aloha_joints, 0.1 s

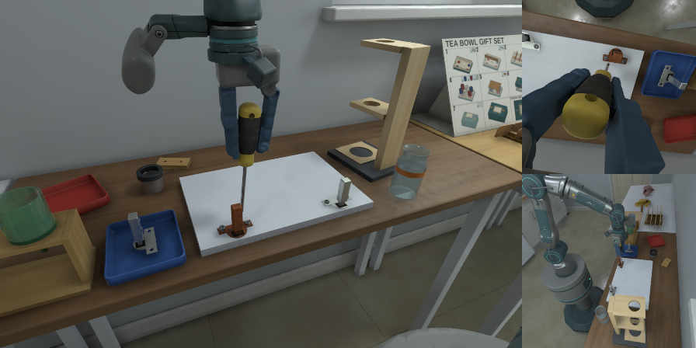R joints -5 8 116 0 56 20, 457 36 170, 0 0 -100, 27 96 0, 27. Torso joints 55. Base. Camera 88 210 378, 73 -43 -53, -50 -86 1
[-0.082, 0.137, 2.032, 0.004, 0.970, 0.354, 0.29, 0.055, 0.000, 0.000, 0.000]

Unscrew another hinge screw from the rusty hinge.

[-0.069, 0.128, 2.046, -0.007, 0.958, 0.854, 0.21, 0.055, 0.000, 0.000, 0.000]
